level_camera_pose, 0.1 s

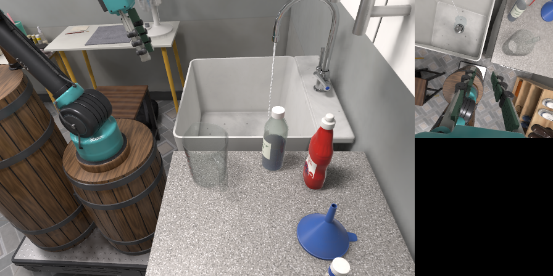R -185 323 703, 23 97 -2, -3 -1 -100, 37. Camera 961, -5 68 73, 100 7 0
R454581426523597498497499400037

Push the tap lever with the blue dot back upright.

R465587430534594500499500400000
